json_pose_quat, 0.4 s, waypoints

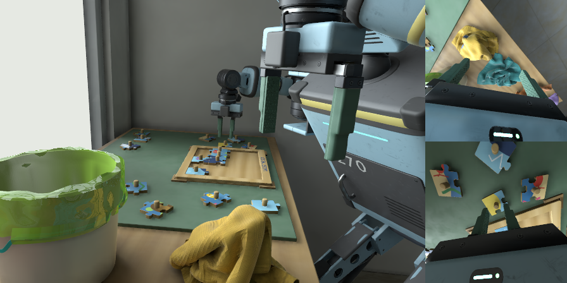R 201 -560 58, 0 0 -100, -75 66 0, 33. L 507 187 261, 0 0 -100, 0 100 0, 110. Base. Camera 757 473 348, -42 -87 -26, -90 43 4
{"right": {"position": [0.201, -0.560, 0.058], "rotation": [0.002, -0.410, 0.912, 0.002], "gripper": 0.033}, "left": {"position": [0.507, 0.187, 0.261], "rotation": [0.000, 0.000, -1.000, 0.000], "gripper": 0.110}, "base": [0.000, 0.000, 0.000]}

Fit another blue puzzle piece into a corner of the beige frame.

{"right": {"position": [0.202, -0.560, 0.034]}}
